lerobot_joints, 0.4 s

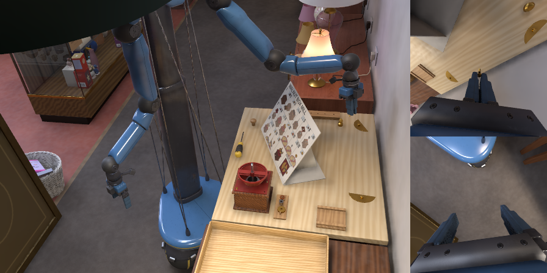R joints 78 -10 71 0 -62 0, 132 -449 726, 0 0 -100, 98 22 0, 94. L joints 32 37 66 6 -94 -33, 602 513 1043, 19 -1 -98, 3 100 0, 8. Torso joints 831. Base. Camera 1556 -715 2111, -70 37 -61, 53 84 -10
{"right_j1.pos": 77.5, "right_j2.pos": -9.7, "right_j3.pos": 71.5, "right_j4.pos": 0.0, "right_j5.pos": -61.6, "right_j6.pos": -0.3, "right_grip.pos": 100, "left_j1.pos": 32.0, "left_j2.pos": 36.9, "left_j3.pos": 66.0, "left_j4.pos": 6.2, "left_j5.pos": -93.9, "left_j6.pos": -32.6, "left_grip.pos": 8, "t1.pos": 831.0, "forward.pos": 0.0, "left.pos": 0.0, "turn_left.pos": 0.0}

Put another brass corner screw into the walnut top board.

{"right_j1.pos": 77.5, "right_j2.pos": -9.7, "right_j3.pos": 71.5, "right_j4.pos": 0.0, "right_j5.pos": -61.6, "right_j6.pos": -0.3, "right_grip.pos": 100, "left_j1.pos": 22.1, "left_j2.pos": 39.5, "left_j3.pos": 64.4, "left_j4.pos": 4.0, "left_j5.pos": -93.9, "left_j6.pos": -23.0, "left_grip.pos": 0, "t1.pos": 831.0, "forward.pos": 0.1, "left.pos": 0.0, "turn_left.pos": 0.0}
